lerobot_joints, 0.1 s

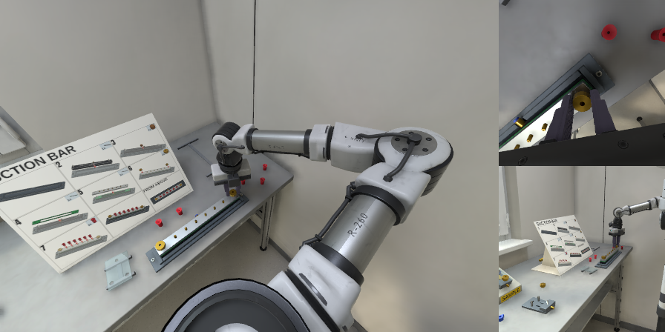R joints 63 105 -99 121 -81 74 50, 657 -21 63, 1 1 -100, 11 -99 -1, 24. Torso joints 606. Base. Head -9 46. Camera 250 -13 598, 69 -11 -72, -16 -99 0
{"j1.pos": 62.5, "j2.pos": 105.4, "j3.pos": -98.9, "j4.pos": 121.0, "j5.pos": -81.1, "j6.pos": 73.9, "j7.pos": 49.7, "grip.pos": 22, "t1.pos": 605.5, "forward.pos": 0.0, "left.pos": 0.0, "turn_left.pos": 0.0, "pan.pos": -9.1, "tilt.pos": 45.8}

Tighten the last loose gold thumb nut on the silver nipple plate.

{"j1.pos": 62.0, "j2.pos": 106.4, "j3.pos": -99.8, "j4.pos": 121.0, "j5.pos": -80.3, "j6.pos": 73.5, "j7.pos": 76.9, "grip.pos": 0, "t1.pos": 605.4, "forward.pos": -0.1, "left.pos": 0.2, "turn_left.pos": 0.0, "pan.pos": -9.0, "tilt.pos": 45.8}
